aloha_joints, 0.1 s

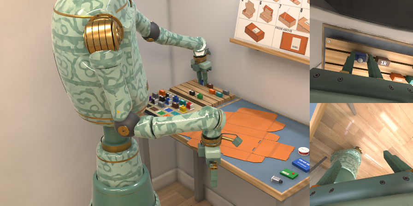R joints 6 -2 14 100 130 130 119, 361 -308 58, 0 0 -100, 0 -100 0, 110. L joints 26 46 -21 43 74 -75 37, 401 593 17, 8 6 -99, 61 -79 0, 31. Torso joints 478. Base. Camera 248 -1554 927, -5 90 -43, 100 2 -7
[0.457, 0.805, -0.365, 0.758, 1.292, -1.302, 0.637, 0.28, 0.105, -0.029, 0.238, 1.749, 2.273, 2.273, 2.072, 1.00, 0.478, 0.000, 0.000, 0.000]

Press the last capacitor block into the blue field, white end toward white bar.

[0.455, 0.806, -0.365, 0.761, 1.292, -1.302, 0.640, 0.01, 0.105, -0.029, 0.238, 1.748, 2.273, 2.273, 2.072, 1.00, 0.478, 0.000, 0.000, 0.000]
